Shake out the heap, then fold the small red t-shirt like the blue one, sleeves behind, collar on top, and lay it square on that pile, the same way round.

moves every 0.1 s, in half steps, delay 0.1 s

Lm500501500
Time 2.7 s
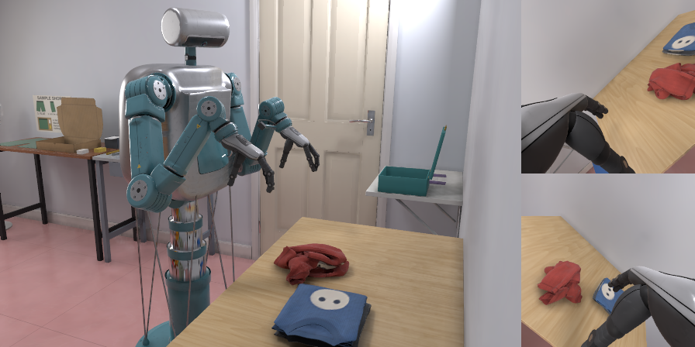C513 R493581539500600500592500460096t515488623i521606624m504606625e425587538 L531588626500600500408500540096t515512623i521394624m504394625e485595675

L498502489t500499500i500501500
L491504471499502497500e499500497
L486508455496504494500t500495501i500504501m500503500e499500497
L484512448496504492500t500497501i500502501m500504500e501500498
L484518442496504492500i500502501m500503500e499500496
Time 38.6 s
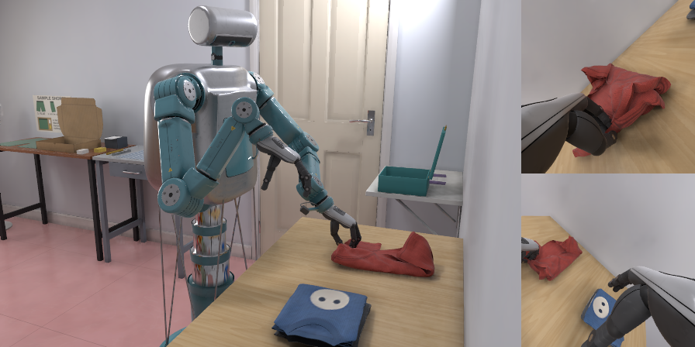C513 R516581529500600500592500460096t515488623i521606624m504606625e449587528 L566645584509600497406509532000t516457621i520442624m504441623e538579664

Lt501491497i500509497
Lt500495499i500506499m500500501
Lt500499500i501504499m500498501
Lt501495499i500506499m500500501
L499506502
Lt501488495i500510496m500503499
Lt502480491i499515494m500506498
Lt503478490i499516493m500507497
hold
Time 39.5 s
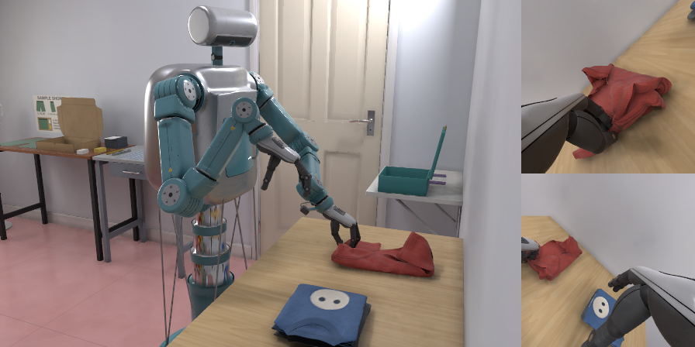C513 R516581529500600500592500460096t515488623i521606624m504606625e449587528 L566645584509600497406509532000t516457622i520443625m504444623e538579664

L499506502t503478489i500518492
hold
hold
Li497517493
L498504499
hold
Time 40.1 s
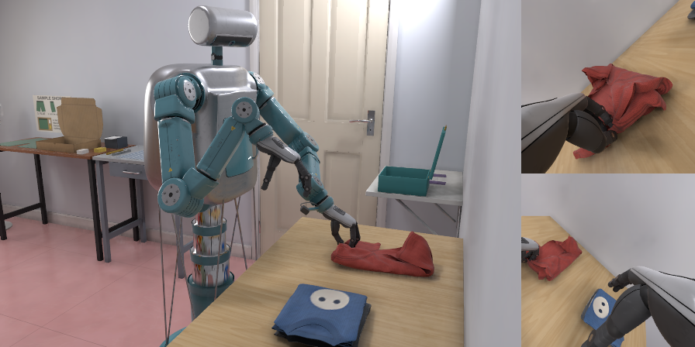C513 R516581529500600500592500460096t515488623i521606624m504606625e449587528 L567645584509600497406509532000t515456622i523443624m504445623e538579664

Lm501504499
Li498517493
hold
L500498500500500500500t504478489m500505498
L501488503i499518492
L503476503501500498500
L503462503499500496500
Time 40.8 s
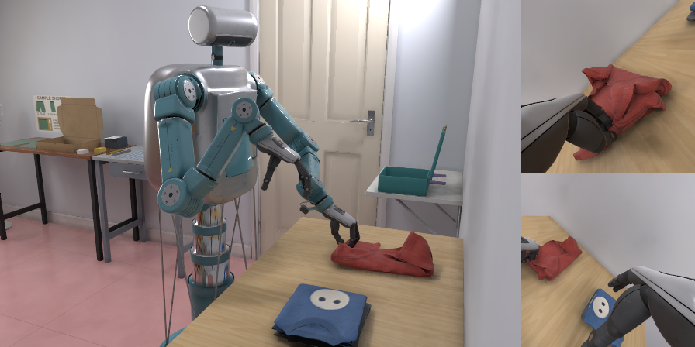C513 R517581529500600500592500460096t515488623i521606624m504606625e449587528 L567643584509600497406509532000t515455622i524445624m504445623e539578665

L504454501t504479490i495514494
L506450502499502496500
L504448501499502496500i494513494
L504444501499502496500i495515493m501507497e522480510
L506438502499502496500t505479490
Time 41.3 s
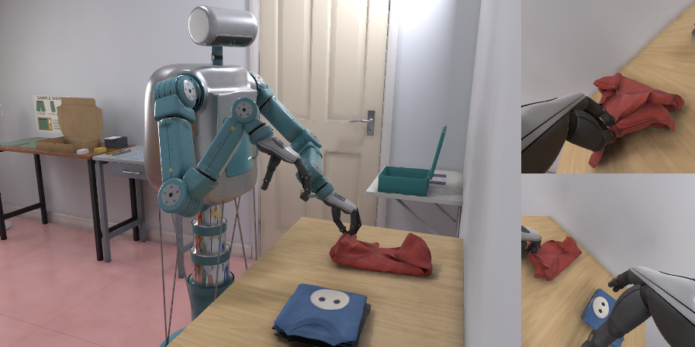C513 R516581529500600500592500460096t515488623i521606624m504606625e449587528 L568631584513599496406513533000t514453621i524447624m504444624e543575668

L506436500498502495500
L506434500498502495500
L506432502498504493500t504479489
L506428500497504490500e521474507
L506426500497504490500e521472505
